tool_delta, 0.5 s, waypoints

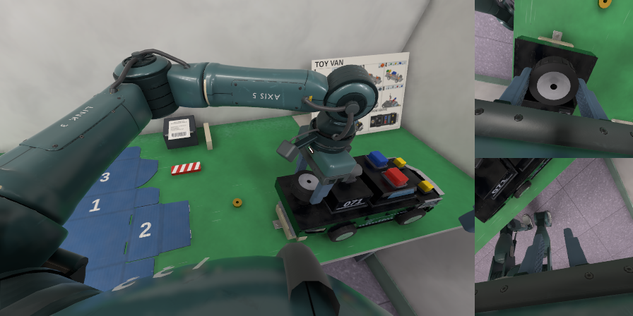R 328 237 110, 0 100 1, 97 0 -24, 31. L 153 336 249, 0 100 0, -21 0 98, 65. Base. Head 16 46. Camera 512, 0 72 70, 100 0 0

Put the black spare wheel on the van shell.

L501500531500500500496 E499500
